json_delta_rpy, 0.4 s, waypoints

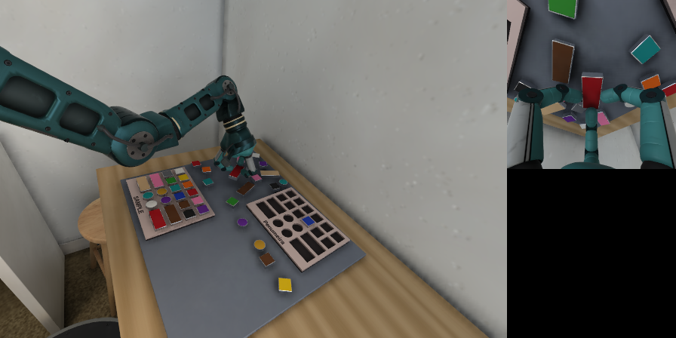R 591 188 45, 17 15 -97, -23 97 11, 26, tips 0 -24 137, 20 12 137, -15 9 135. Base. Camera 283 -324 476, 47 66 -58, 86 -50 12

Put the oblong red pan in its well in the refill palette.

{"arm": {"position": {"x": 7.0, "y": -163.8, "z": 1.3}, "rotation": {"roll": -0.1, "pitch": 0.1, "yaw": 27.1}, "grip": 0.08, "thumb": {"thumb_x": 0.0, "thumb_y": 2.9, "thumb_z": -1.4}, "index": {"index_x": -3.9, "index_y": -1.9, "index_z": -1.9}, "middle": {"middle_x": -0.1, "middle_y": -0.4, "middle_z": 0.1}}}
